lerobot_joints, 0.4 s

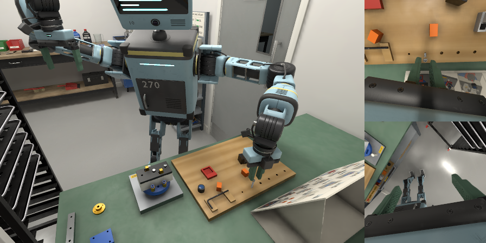R joints 138 47 -84 98 118 -115 58, 410 -257 410, 0 0 -100, 0 -100 0, 110. L joints 112 64 -108 86 -86 78 44, 496 458 81, 0 0 -100, -39 92 0, 19. Torso joints 480. Base. Camera 1008 296 603, -83 -16 -53, -19 98 0
{"right_j1.pos": 138.0, "right_j2.pos": 47.0, "right_j3.pos": -83.6, "right_j4.pos": 97.8, "right_j5.pos": 117.6, "right_j6.pos": -115.0, "right_j7.pos": 58.2, "right_grip.pos": 100, "left_j1.pos": 112.5, "left_j2.pos": 64.2, "left_j3.pos": -107.7, "left_j4.pos": 86.1, "left_j5.pos": -86.2, "left_j6.pos": 78.0, "left_j7.pos": 43.7, "left_grip.pos": 17, "t1.pos": 479.9, "forward.pos": 0.0, "left.pos": 0.0, "turn_left.pos": 0.0}

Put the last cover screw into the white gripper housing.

{"right_j1.pos": 138.0, "right_j2.pos": 47.0, "right_j3.pos": -83.6, "right_j4.pos": 97.8, "right_j5.pos": 117.6, "right_j6.pos": -115.0, "right_j7.pos": 58.3, "right_grip.pos": 100, "left_j1.pos": 110.9, "left_j2.pos": 64.1, "left_j3.pos": -108.0, "left_j4.pos": 86.0, "left_j5.pos": -86.7, "left_j6.pos": 76.3, "left_j7.pos": 43.8, "left_grip.pos": 17, "t1.pos": 479.8, "forward.pos": 0.1, "left.pos": 0.0, "turn_left.pos": 0.0}
